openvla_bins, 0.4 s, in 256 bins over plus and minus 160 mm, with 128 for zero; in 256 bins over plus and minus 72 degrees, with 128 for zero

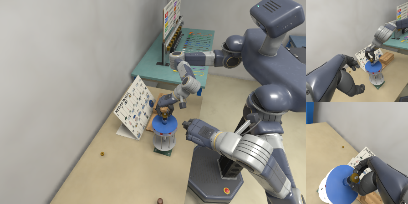R 65 67 896, 3 71 70, -98 -10 15, 25, tips 15 26 124, 24 66 125, 6 66 125, -10 43 56, -22 42 51. L 165 115 607, 5 35 94, 77 58 -26, 50, tips 14 -14 124, 24 -79 126, 6 -80 125, -10 -40 66, -21 -39 60. Base. Camera 1753, -4 -71 -71

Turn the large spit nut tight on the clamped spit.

128 129 129 125 80 79 97 128 122 128 128 134 128 129 135 128 128 127 130 128 128 128 128 128 128 128 128 128 133 128 128 128 128 128 128 128 128 128 128 128 128 128 128 128 128 128 128
